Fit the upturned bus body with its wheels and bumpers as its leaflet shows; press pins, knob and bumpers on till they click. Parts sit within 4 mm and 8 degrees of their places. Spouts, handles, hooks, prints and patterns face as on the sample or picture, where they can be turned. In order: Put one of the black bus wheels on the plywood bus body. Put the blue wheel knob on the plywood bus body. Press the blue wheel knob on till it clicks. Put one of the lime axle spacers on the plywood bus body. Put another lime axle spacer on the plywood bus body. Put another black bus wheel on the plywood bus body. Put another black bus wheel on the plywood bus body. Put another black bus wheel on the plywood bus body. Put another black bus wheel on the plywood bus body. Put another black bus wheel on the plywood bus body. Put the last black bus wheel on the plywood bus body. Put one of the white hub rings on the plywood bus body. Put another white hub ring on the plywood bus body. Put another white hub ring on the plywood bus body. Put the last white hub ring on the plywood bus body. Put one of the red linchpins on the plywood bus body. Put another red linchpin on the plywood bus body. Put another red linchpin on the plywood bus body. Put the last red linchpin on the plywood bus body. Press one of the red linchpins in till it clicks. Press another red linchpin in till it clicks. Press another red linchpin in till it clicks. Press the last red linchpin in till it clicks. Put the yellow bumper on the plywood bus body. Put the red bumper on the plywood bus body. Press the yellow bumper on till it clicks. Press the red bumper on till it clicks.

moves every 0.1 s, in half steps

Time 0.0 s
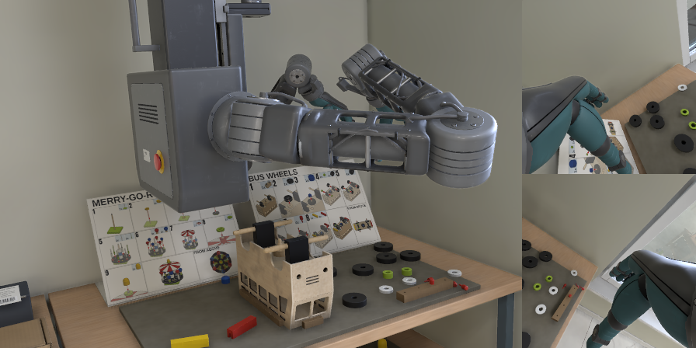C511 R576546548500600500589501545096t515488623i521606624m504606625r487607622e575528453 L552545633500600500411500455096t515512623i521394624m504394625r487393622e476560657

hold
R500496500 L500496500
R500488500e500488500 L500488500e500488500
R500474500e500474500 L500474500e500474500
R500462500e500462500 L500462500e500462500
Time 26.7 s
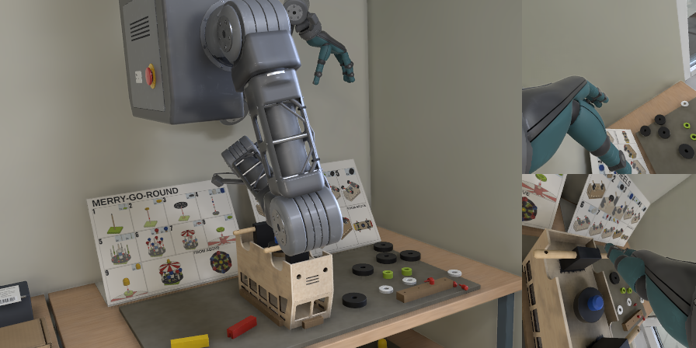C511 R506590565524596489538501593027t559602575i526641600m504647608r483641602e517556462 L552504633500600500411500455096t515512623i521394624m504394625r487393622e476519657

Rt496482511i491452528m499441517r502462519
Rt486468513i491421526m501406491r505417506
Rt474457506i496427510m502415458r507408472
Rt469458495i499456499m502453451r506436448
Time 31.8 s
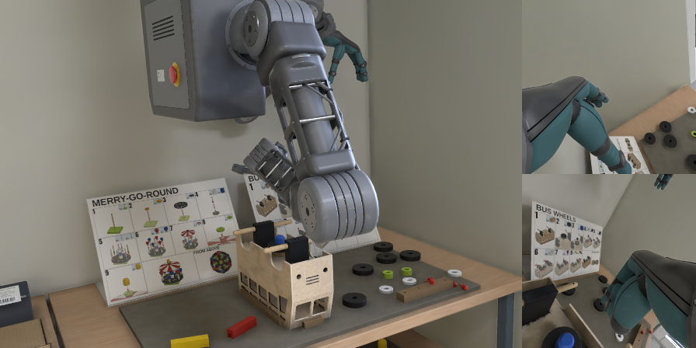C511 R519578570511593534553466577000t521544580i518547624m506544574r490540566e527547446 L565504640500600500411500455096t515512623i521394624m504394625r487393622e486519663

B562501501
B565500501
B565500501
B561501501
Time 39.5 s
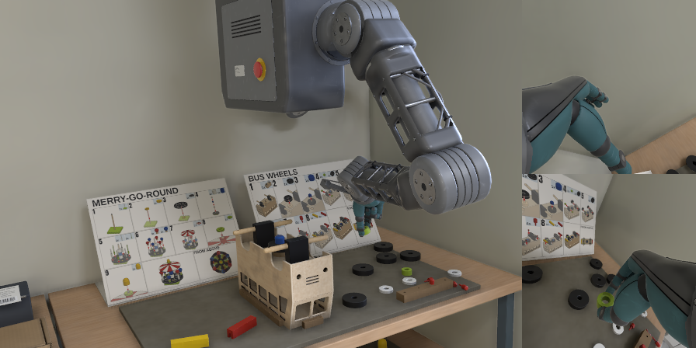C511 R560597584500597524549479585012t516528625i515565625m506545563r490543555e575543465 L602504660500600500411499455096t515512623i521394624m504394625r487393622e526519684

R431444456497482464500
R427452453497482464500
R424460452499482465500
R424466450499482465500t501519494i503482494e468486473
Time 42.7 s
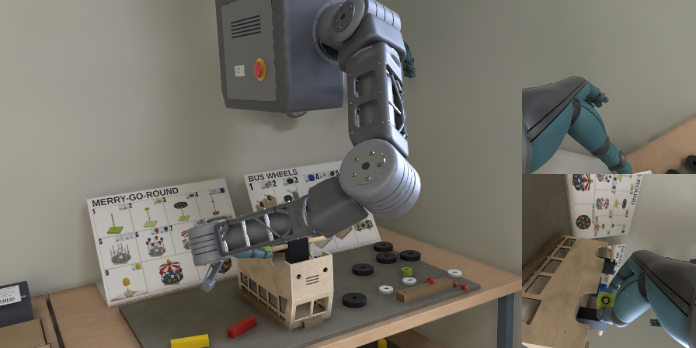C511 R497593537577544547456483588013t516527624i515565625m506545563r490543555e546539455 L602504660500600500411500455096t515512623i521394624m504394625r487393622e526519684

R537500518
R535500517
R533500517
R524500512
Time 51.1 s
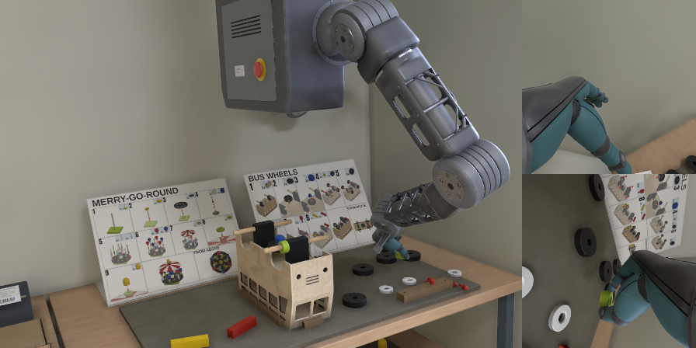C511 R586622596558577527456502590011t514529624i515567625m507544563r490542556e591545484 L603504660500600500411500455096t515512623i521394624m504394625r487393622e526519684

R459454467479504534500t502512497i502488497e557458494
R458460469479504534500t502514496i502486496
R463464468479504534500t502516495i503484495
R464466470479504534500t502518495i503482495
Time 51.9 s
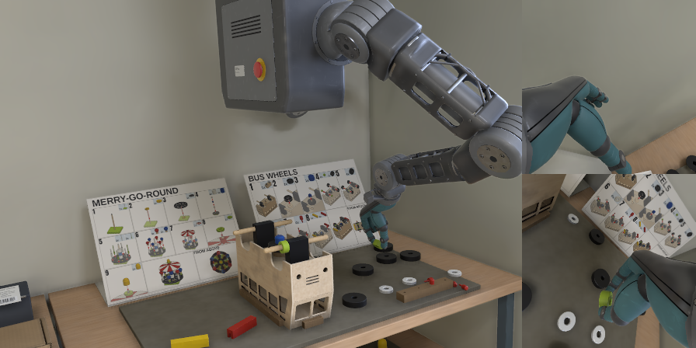C511 R569609582516599498459508591011t515529624i516566625m507545563r490543556e607532483 L602504660500600500411500455096t515512623i521394624m504394625r487393622e526519684

R466474471481504534500t502511497i501488496r500501499
R466474473479502534500t502508498i501492498
R464476472479502534500
R464476470479504534500t501510498i502490498e517480504
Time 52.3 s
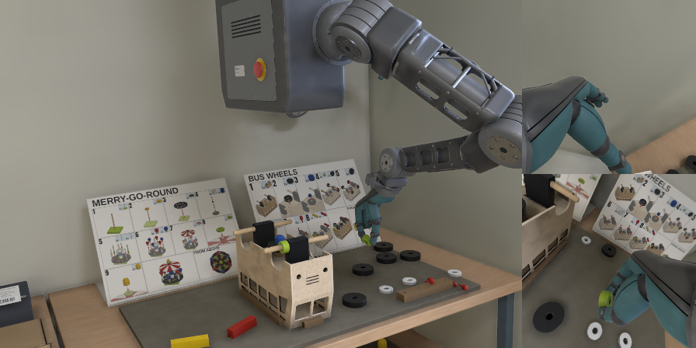C511 R561603575493599484458511590012t515529624i515566625m507545563r490544555e611528483 L602504660500600500411500455096t515512623i521394624m504394625r487393622e526519684

R465478468479504534500t500509498i501491498
R462478470479504534500
R458478469479504534500
R455478466479504534500
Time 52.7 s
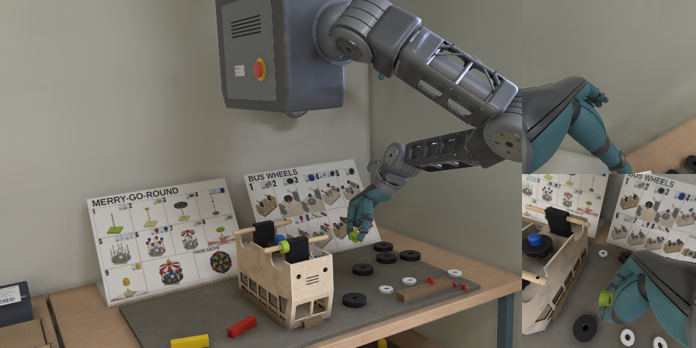C511 R552598568470591471458515589012t515529624i515566625m507545563r490544555e613525483 L602504660500600500411500455096t515512623i521394624m504394625r487393622e526519684

R454478461479504532500
R447478458481504534500
R448484460482502530500
R456492468486502521500
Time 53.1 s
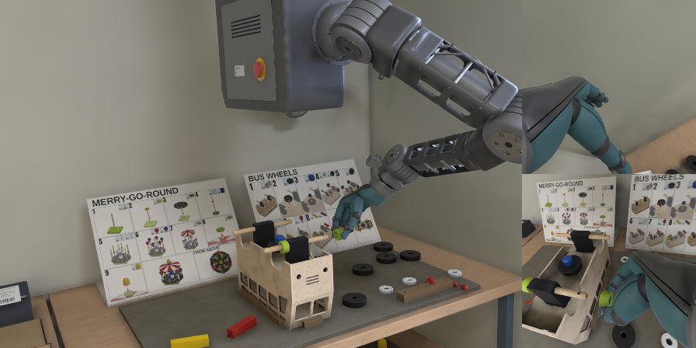C511 R542594560451577461456517588012t515529624i515566625m507545563r490544555e611525480 L602504660500600500411500455096t515512623i521394624m504394625r487393622e526519684

R471498482493500513500
R485500492497500505500
hold
hold
R498500500
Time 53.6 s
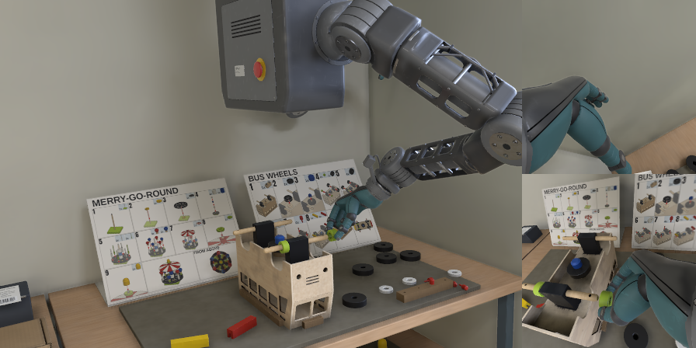C511 R539594558448575459456517588012t515529624i515566625m507545563r490544555e610526479 L602504660500600500411500455096t515512623i521394624m504394625r487393622e526519684

R494502499500498498500
R488500497
R483500494
R476500488
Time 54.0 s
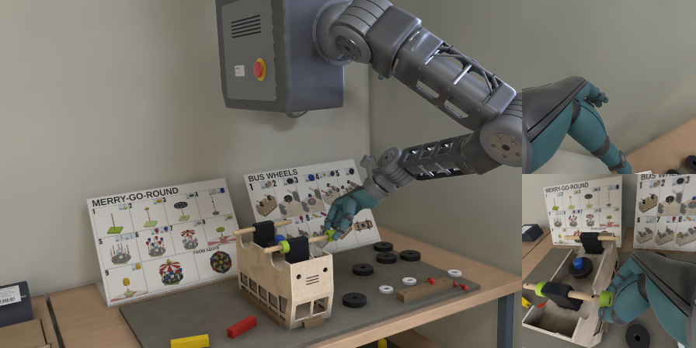C511 R537594557449575459455518588012t515529624i515566625m507545563r490544555e610527479 L602504660500600500411500455096t515512623i521394624m504394625r487393622e526519684

R469500484
R466500481
R466500481
R466500481e493504494
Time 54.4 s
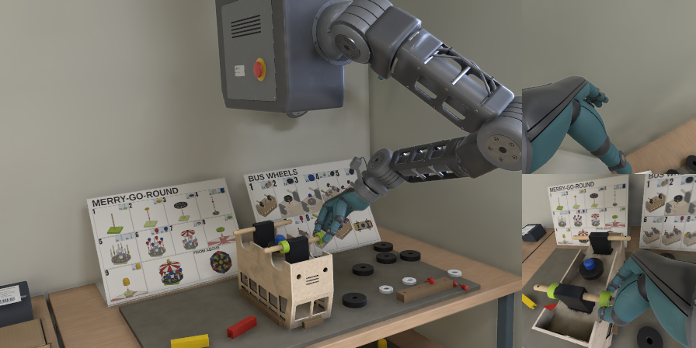C511 R530594554449575459455518588012t515529624i515566625m507545563r490544555e608528477 L602504660500600500411500455096t515512623i521394624m504394625r487393622e526519684

R467500483
R474500487
R484500492
R491500494
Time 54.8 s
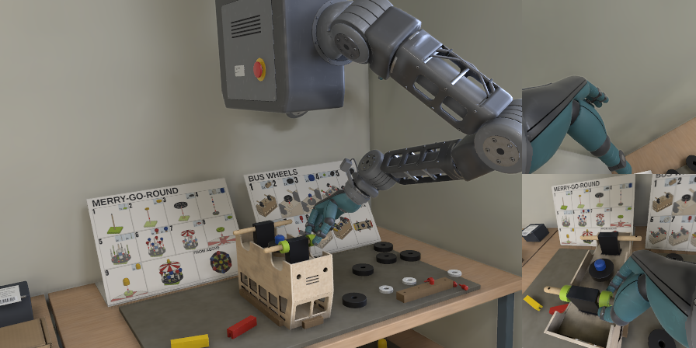C511 R525594551449575459455518588012t515529624i515566625m507545563r490544555e607529476 L602504660500600500411500455096t515512623i521394624m504394625r487393622e526519684

R495500497
hold
hold
hold
Rt500504499i501495499
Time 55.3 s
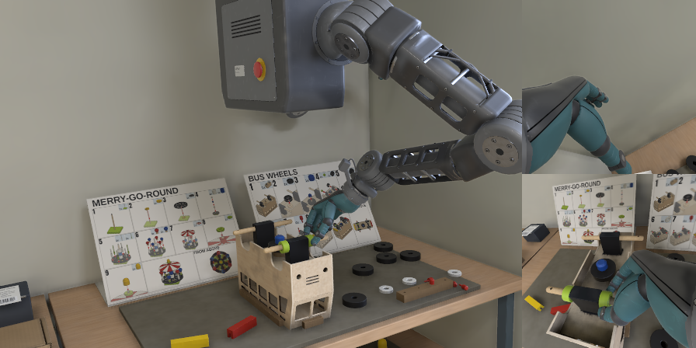C511 R524594551449575459455518588012t515529624i515566625m507545563r490544555e606529476 L602504660500600500411500455096t515512623i521394624m504394625r487393622e526519684

Rt501500500i500499500
Rt500498500i500502500
Rt500496500i500504500
Rt500493500i500507500m500499503r500499503
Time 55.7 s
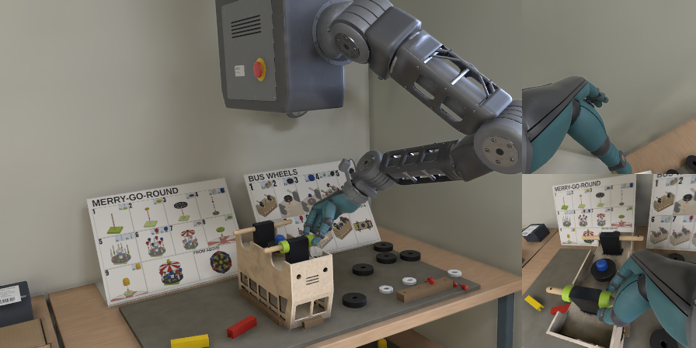C511 R524594551449575459455518588017t515525624i515569625m507545563r490544555e606529476 L602504660500600500411500455096t515512623i521394624m504394625r487393622e526519684

Rm500499507r500497506
Rt500496500i500503500m500498507r500498507
Rt500499500m500499507r500498507
Ri500499500m499500505r500499505
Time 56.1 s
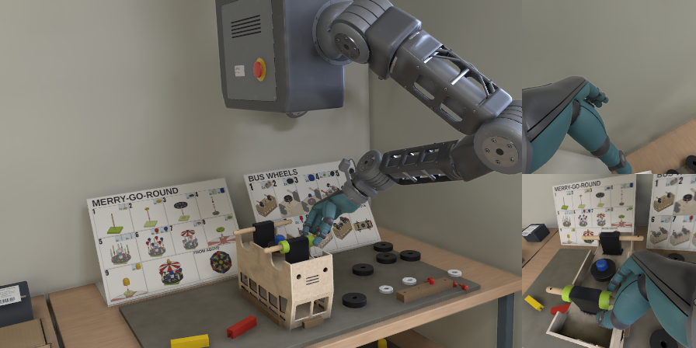C511 R524594551449575459455518588023t515520624i515574626m507543571r490541563e606529476 L602504660500600500411500455096t515512623i521394624m504394625r487393622e526519684

hold
Rm500501502r500500502
hold
hold
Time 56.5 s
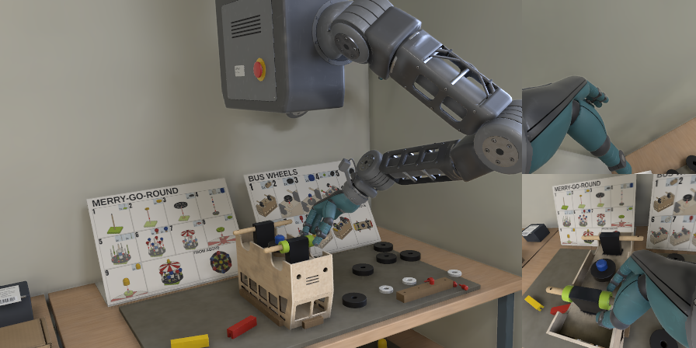C511 R524593551449575459455518588023t515521624i515573626m506544574r490540566e606529476 L602504660500600500411500455096t515512623i521394624m504394625r487393622e526519684

R521490514t500489500i500511500m500500501
R544480532500500498500t500482500i500518500r500500501
R560474557508498492500
R563476576514494485500
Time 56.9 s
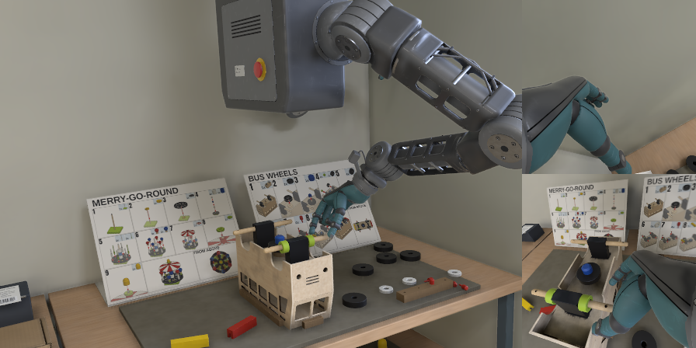C511 R533590559452579461455516588047t515504625i515590626m506544574r490540566e609527479 L603504660500600500411500455096t515512623i521394624m504394625r487393622e526519684

R562482588519492480500
R561488594520492476500
R555492592523492473500e523498564
R553494592526490471500
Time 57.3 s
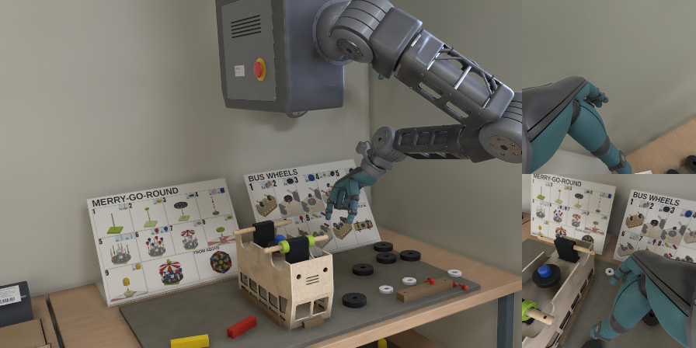C511 R546588578469591471452511587050t515502624i515591626m506544574r490540567e614527491 L602504660500600500411500455096t515512623i521394624m504394625r487393622e526519684

R550496587526490471500
R547498584526490471500
R543500581526490471500
R541504581526490471500
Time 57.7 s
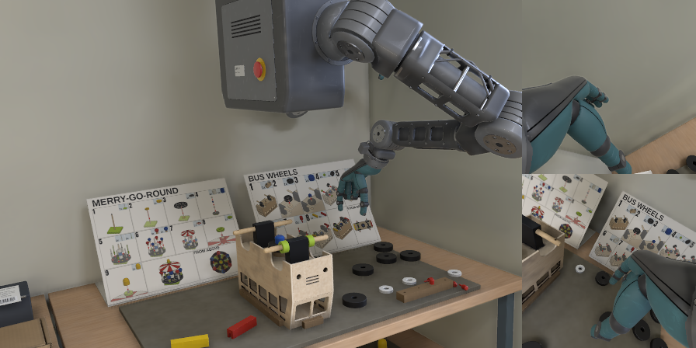C511 R556588596489599487447506585050t515502624i515591626m506544574r490540567e617527502 L602504660500600500411500455096t515512623i521394624m504394625r487393622e526519684

R540508578526490471500
R540512576526490470500
R539518574526492470500
R539522572528492472500
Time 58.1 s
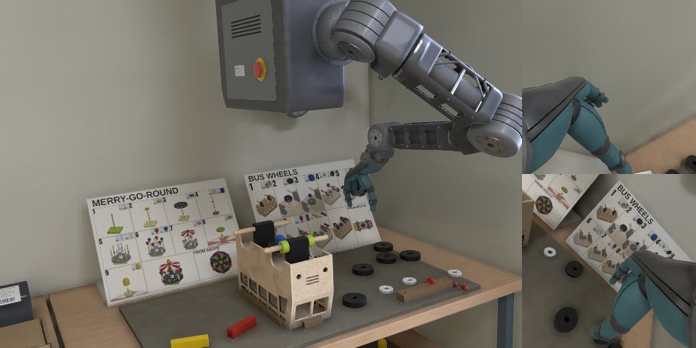C511 R565591612510599505442502582050t515502624i515591626m506544574r490540567e616528511 L602504660500600500411500455096t515512623i521394624m504394625r487393622e526519684

R538528571528490472500
R538534570526490471500
R536542569526490471500
R538548570526490471500
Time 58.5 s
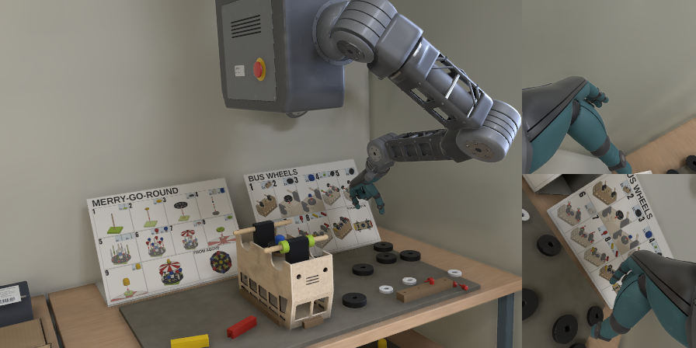C511 R574599628528593524437499577050t515502624i515591626m506544574r490540567e613532518 L602504660500600500411500455096t515512623i521394624m504394625r487393622e526519684

R539556568526490471500
R536564569526490471500
R537574567526490471500
R537580567526492471500
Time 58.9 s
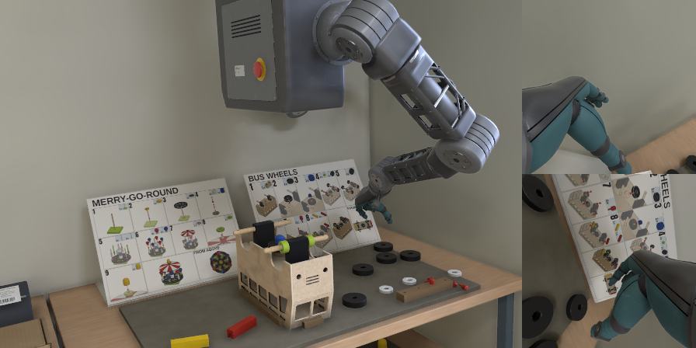C511 R582612643543579542431499572050t515502624i515591626m506544574r490540567e605538525 L602504660500600500411500455096t515512623i521394624m504394625r487393622e526519684

R536586563525492475500
R531588557522492477500
R523574541515494483500
R511556521509496490500
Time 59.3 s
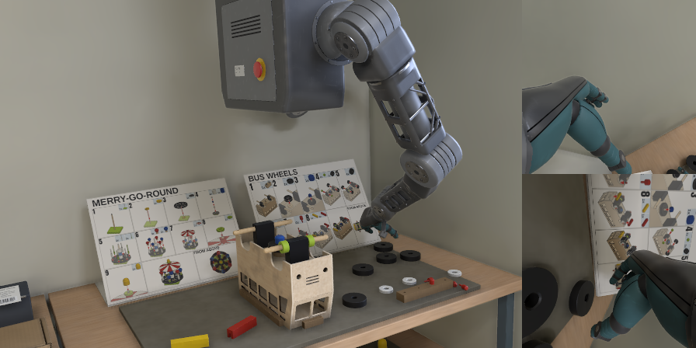C511 R588627654551566554427500569050t515502624i515591626m506544574r490540567e590547535 L602504660500600500411499455096t515512623i521394624m504394625r487393622e526519684

R505530505505498495500
R502512499
hold
hold
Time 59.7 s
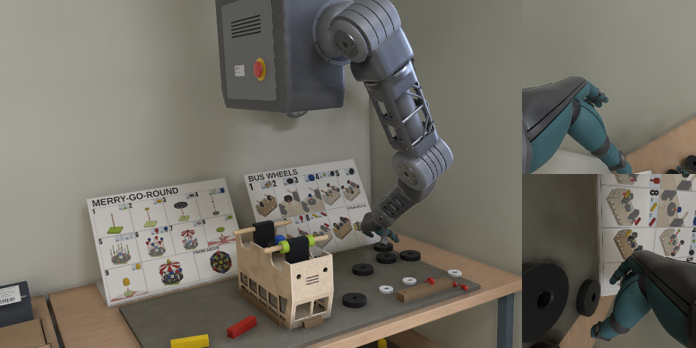C511 R588630654552564556427500568050t515502624i515591626m506544574r490540567e585548536 L602504660500600500411500455096t515512623i521394624m504394625r487393622e526519684

R500512502
R500524502500502500500
R498532501
R498530500
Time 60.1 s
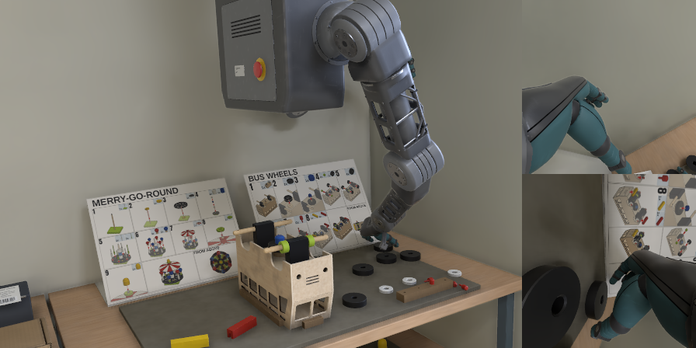C511 R588634654552564556427500569050t515502624i515591626m506544574r490540567e581549539 L602504660500600500411500455096t515512623i521394624m504394625r487393622e526519684

R500522498
R498514500
R500506500
R500502500
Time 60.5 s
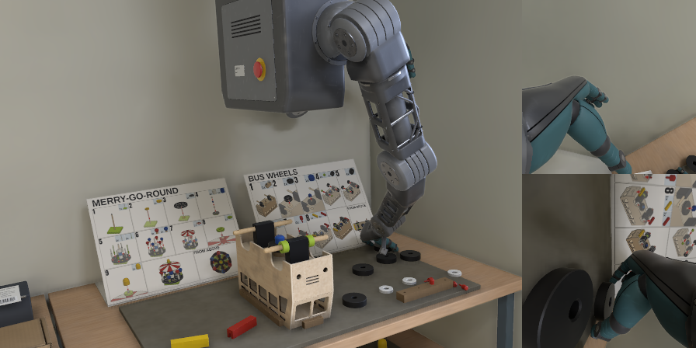C511 R588637654552564556427500569050t515502624i515591626m506544574r490540567e578549541 L602504660500600500411500455096t515512623i521394624m504394625r487393622e526519684

hold
hold
Rt500511500i500489500
hold
Rt500511500i500490500
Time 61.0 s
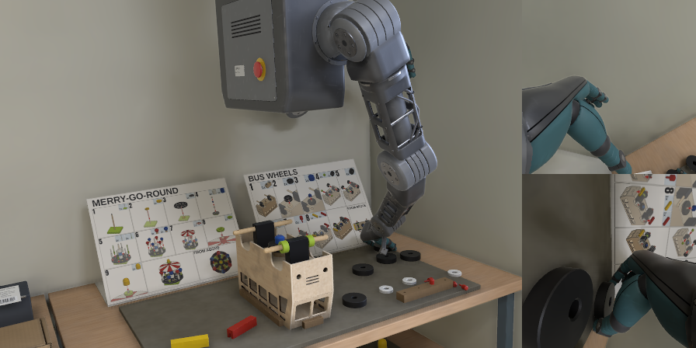C511 R588637654552564556427500569038t515510625i515583626m506544574r490540567e578549541 L602504660500600500411500455096t515512623i521394624m504394625r487393622e526519684

Rt501515499i501486499m500500499r500500498
Rt502532494i503469494m500500497r500500497
Rt504545486i505456485
Rm500500497r500500497
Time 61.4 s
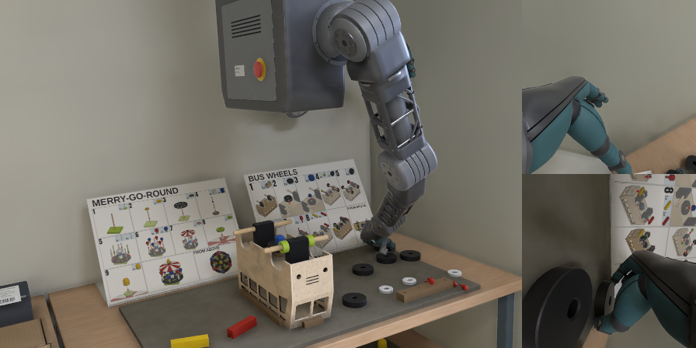C511 R588636655552564556427499569034t514513624i519581626m506544572r490540564e578549541 L603504660500600500411500455096t515512623i521394624m504394625r487393622e526519684

Ri504458486m500500497r500500497
Rt506535491i498466490m500500497
Rt509527495i496473494m500500497r500500497
Rt509520497i497480496m500500497r500500497
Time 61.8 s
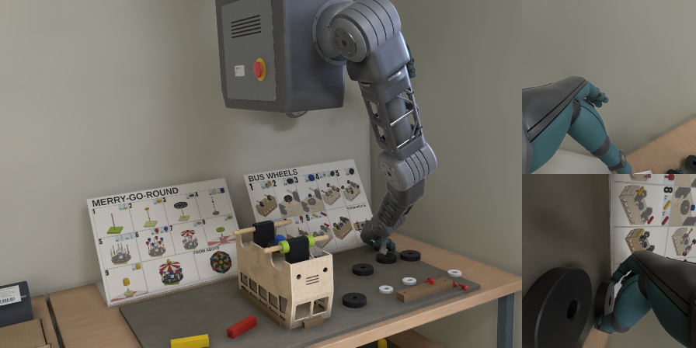C511 R588637654552564556428499569034t515513625i516581625m506544568r490540560e578549541 L602504660500600500411500455096t515512623i521394624m504394625r487393622e526519684

R500486498t505513499i499487499m500500497
R498456500500500500500t503508499i499493499m500500497r500501497
R488430491496502507500t497501500i500499500m500501498r500501499
R466422473489506520500t496506500i501495500m500500501r500501501
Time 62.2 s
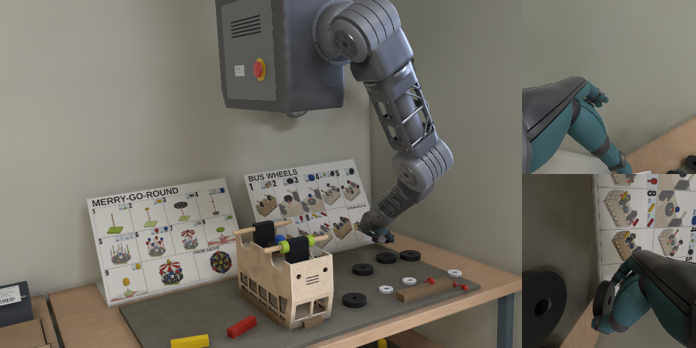C511 R586627653551567554428499570037t517511625i514582625m506544565r490541558e585549535 L602504660500600500411500455096t515512623i521394624m504394625r487393622e526519684

R447430456480506528500t496512499i502487499m500500502
R439442447477506533500t500525496i503476496
R441452450477506533500t503538490i504463490m500501500
R445460455475508533500t504541488i504460488m500501498r500501498
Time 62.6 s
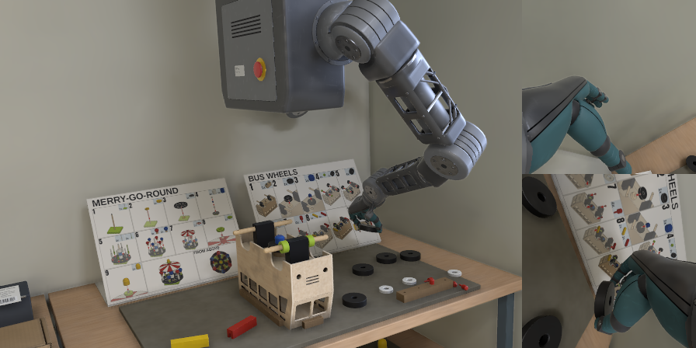C511 R574616642536584540433494574034t514513624i515581625m506544566r490541559e600542528 L603504660500600500411500455096t515512623i521394624m504394625r487393622e526519684

R447466458475506533500t504538490i503463490m500500497
R451468459477506533500t504533492i504467492m500500497
R453470459477506533500t503526495i505473495r500501498
R455472460476508531500t501519497i504480498
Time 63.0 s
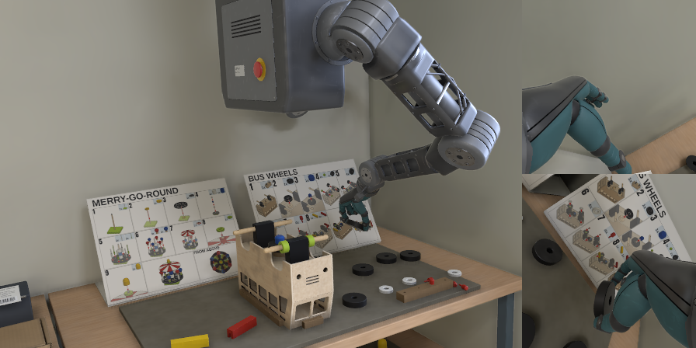C511 R563611632517596523438493578035t515513625i515581625m506545563r490543556e607537526 L602504660500600500411500455096t515512623i521394624m504394625r487393622e526519684

R454472461476506531500t500514498i502485499m500501499
R454474461477506533500t500511499i501489499
R457476460477508533500t500509499i501490499
R454478461477508533500t500514498i501485498e512490495
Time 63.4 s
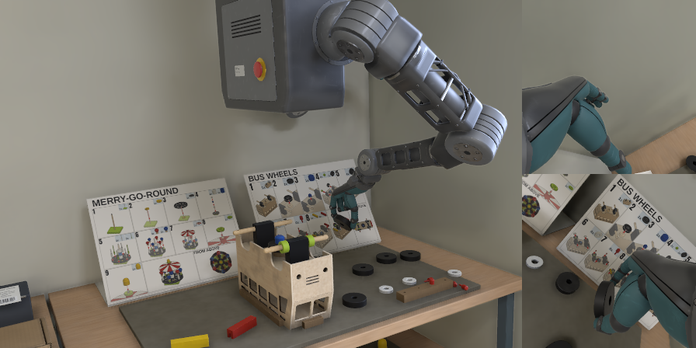C511 R553605623495600506444492582036t515512624i516582625m506545563r490543556e610534525 L602504660500600500411500455096t515512623i521394624m504394625r487393622e526519684

R454478461478506531500t501522497i502478497m500499501r500500501
R455478460478506531500t502530494i503470494
R453478457476506531500t503531493i503470493
R449478456475506533500t503530494i502471494r500500499
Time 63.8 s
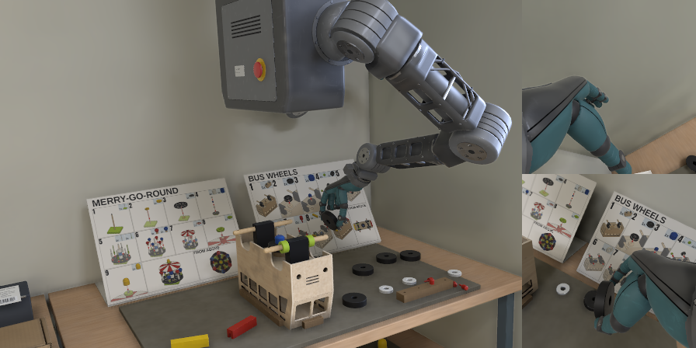C511 R542601614473596490449495586035t514513624i516581625m506545563r490543557e611533523 L602504660500600500411500455096t515512623i521394624m504394625r487393622e526519684

R445478455475506533500t503529494i502473494m500501499
R444480451477508533500t503527495i502474495
R439480447478508531500t502524496i501478496
R432480443478506531500t502520497i501480497
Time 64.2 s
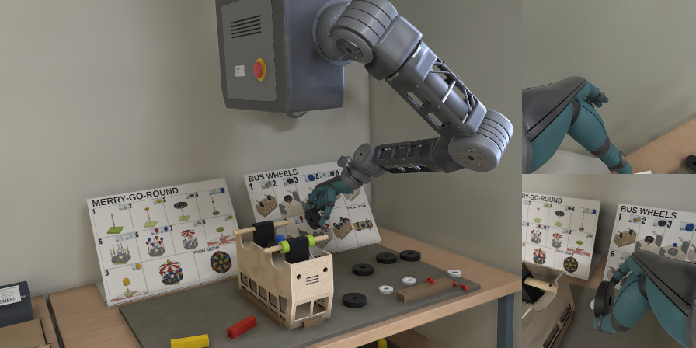C511 R530596603452585477454498589035t514513624i515581625m506545562r490543556e609536518 L602504660500600500411500455096t515512623i521394624m504394625r487393622e526519684

R435484448479506528500t502518498i501483498e487514478
R448494460484504521500t502517498i502484498
R469498478491502512500t501516498i501485498
R486502490t501518498i501483498
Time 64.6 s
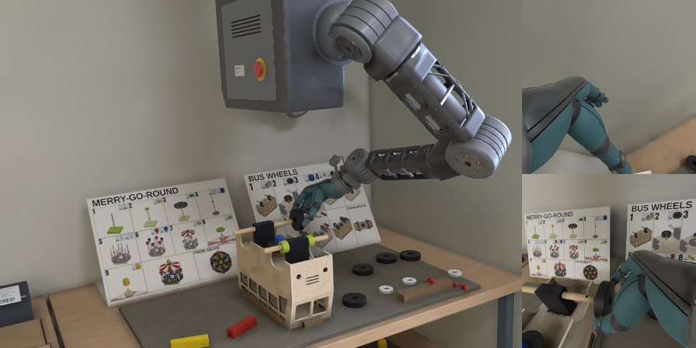C511 R520594596441575471457501590036t515512624i515581625m506545562r490543555e607539514 L602504660500600500411500455096t515512623i521394624m504394625r487393622e526519684

Rt502521497i502480497
Rt501523496i502478496
hold
R499500498500498500500i502478496
R495500495500494498500t502523496
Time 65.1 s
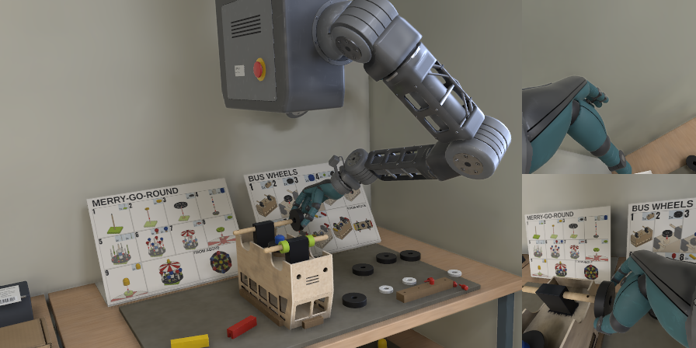C511 R520594596441575470456501590036t515512624i514581625m506545562r490543555e606539514 L602504660500600500411500455096t515512623i521394624m504394625r487393622e526519684

R489500493500492498500i503479497
R487498495
R482498491t502521497
R473500485
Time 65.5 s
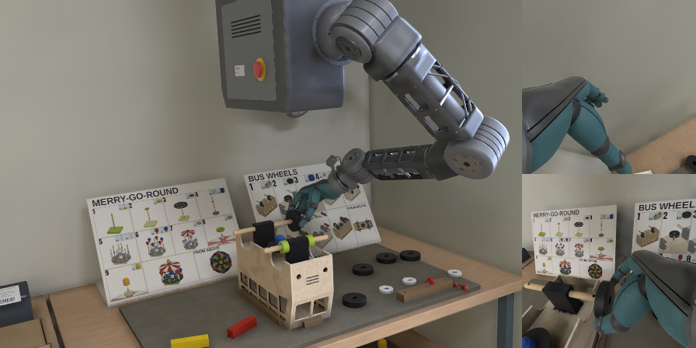C511 R517594594443576469453501588036t515513624i516581625m506545562r490543555e606539515 L602504660500600500411500455096t515512623i521394624m504394625r487393622e526519684

R465500483t502522496i501478496
R463500482
R465500483
R466500481
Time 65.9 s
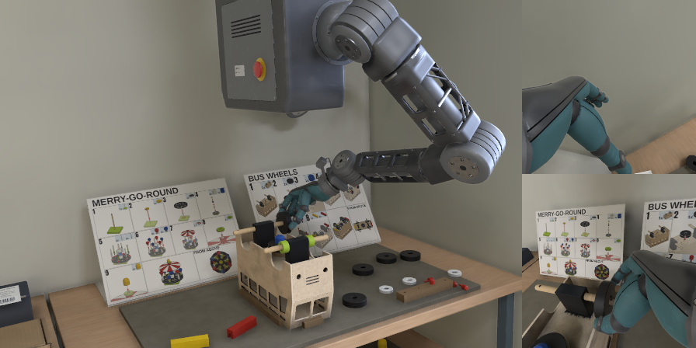C511 R510594590443576469453501588036t515512624i515581625m506545562r490543555e604541514 L602504660500600500411500455096t515512623i521394624m504394625r487393622e526519684

R469500484
R480500489t501521497i502480497
R489500493
R495500497t501520497i502481497
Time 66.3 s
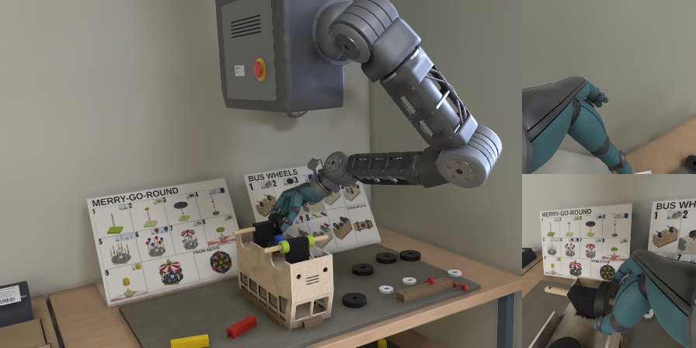C511 R506594588443576469453501588036t515512624i515581625m506545562r490543555e602543513 L602504660500600500411500455096t515512623i521394624m504394625r487393622e526519684

R496500499
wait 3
Rt501510499i501490499
Rt501500500i500499500
Rt500498500i500502500
Rt500496500i500504500
